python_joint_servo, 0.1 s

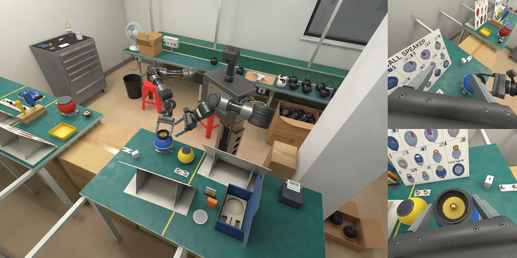R joints 95 36 -106 126 -38 -39 -56, 543 -80 169, 59 49 -64, 64 -77 0, 91. L joints 130 36 -106 124 -53 -12 -29, 564 123 381, 67 -38 -64, -50 -87 0, 88. Torso joints 827. Base. Camera 1003 799 1140, -47 -56 -68, -80 60 5
right.servo_j([1.663, 0.627, -1.842, 2.206, -0.658, -0.683, -0.978])
right.gripper.move(0.091)
left.servo_j([2.277, 0.628, -1.855, 2.161, -0.923, -0.216, -0.507])
left.gripper.move(0.088)
torso.move(0.827)
base.move(0.000, 0.000, 0.000)

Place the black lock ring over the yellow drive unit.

right.servo_j([1.652, 0.627, -1.842, 2.202, -0.650, -0.688, -0.990])
right.gripper.move(0.081)
left.servo_j([2.276, 0.629, -1.855, 2.161, -0.923, -0.216, -0.508])
left.gripper.move(0.089)
